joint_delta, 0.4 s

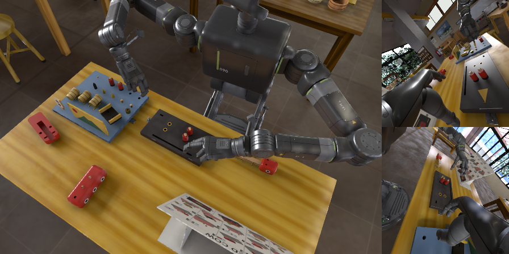R joints 81 108 -65 133 124 -62 -43, 292 -322 96, 1 1 -100, 45 89 1, 42, tips 15 19 124, 24 75 125, 6 75 125, -10 40 66, -21 39 60. L joints 88 52 -82 121 87 -30 -4, 441 20 80, 14 -41 -90, -30 85 -43, 96, tips 15 12 123, 23 -106 124, 6 -106 125, -10 -40 66, -21 -39 60. Torso joints 186. Base. Camera 851 164 900, -50 -23 -83, -43 90 1

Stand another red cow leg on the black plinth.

R507605436387562452335501t500500500i500500500m500500500r500500500l500500500 L500500500500499500500500t500500500i499500500m500500500r500500500l500500500 B500500500
